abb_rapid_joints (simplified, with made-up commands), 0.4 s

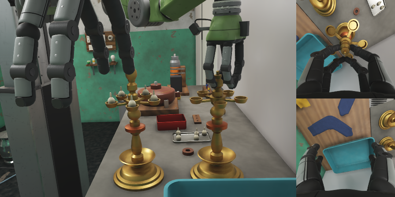R joints 46 -7 93 32 107 162 -29, 386 -513 342, 0 0 -100, 0 100 0, 126, tips 18 -74 147, 18 74 147, -18 74 147, -18 -74 147. L joints -37 27 36 47 125 142 49, 517 -132 252, 0 0 -100, 38 92 0, 19, tips 19 16 146, 18 -19 146, -18 -6 146, -18 4 146. Torso joints 820. Base. Camera 540 -766 391, -31 91 -27, 95 31 -6
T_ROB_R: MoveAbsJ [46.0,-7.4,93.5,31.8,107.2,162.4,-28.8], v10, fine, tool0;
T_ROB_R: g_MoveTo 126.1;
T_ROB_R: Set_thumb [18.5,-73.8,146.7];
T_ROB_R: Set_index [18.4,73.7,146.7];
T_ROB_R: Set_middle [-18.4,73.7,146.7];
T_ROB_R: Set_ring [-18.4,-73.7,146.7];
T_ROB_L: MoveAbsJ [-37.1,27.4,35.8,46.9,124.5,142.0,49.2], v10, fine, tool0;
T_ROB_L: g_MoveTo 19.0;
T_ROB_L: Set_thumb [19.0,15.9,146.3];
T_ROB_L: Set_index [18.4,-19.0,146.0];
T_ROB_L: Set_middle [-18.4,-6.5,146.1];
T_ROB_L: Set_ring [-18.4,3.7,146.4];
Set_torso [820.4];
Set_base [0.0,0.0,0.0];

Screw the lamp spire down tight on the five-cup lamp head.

T_ROB_R: MoveAbsJ [46.0,-7.7,93.8,31.9,107.2,162.4,-28.8], v10, fine, tool0;
T_ROB_L: MoveAbsJ [-38.6,24.9,42.8,40.8,126.9,138.8,9.4], v80, fine, tool0;
T_ROB_L: g_MoveTo 4.1;
T_ROB_L: Set_thumb [18.9,0.0,139.8];
T_ROB_L: Set_index [18.4,3.5,136.5];
T_ROB_L: Set_middle [-18.4,14.8,134.2];
T_ROB_L: Set_ring [-18.4,-19.3,133.3];
